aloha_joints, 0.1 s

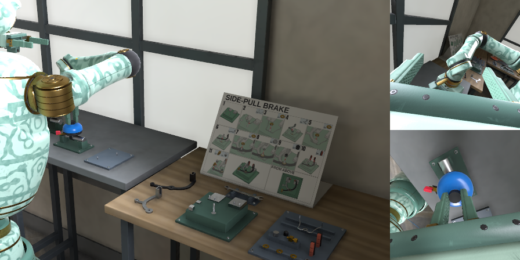R joints 105 15 -103 100 -113 92 -11, 442 -17 947, 0 1 -100, 92 -39 0, 21. L joints 56 52 -24 120 -75 57 -39, 451 119 1223, 20 -98 -7, -97 -20 12, 110. Torso joints 306. Base. Camera -1049 -1130 1647, 86 35 -37, 39 -92 2
[0.971, 0.909, -0.414, 2.094, -1.316, 1.002, -0.683, 1.00, 1.833, 0.269, -1.799, 1.744, -1.969, 1.603, -0.196, 0.19, 0.306, 0.000, 0.000, 0.000]

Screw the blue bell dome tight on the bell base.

[0.973, 0.907, -0.417, 2.094, -1.318, 1.001, -0.681, 1.00, 1.798, 0.278, -1.760, 1.738, -2.015, 1.657, 0.263, 0.09, 0.306, 0.000, 0.000, 0.000]
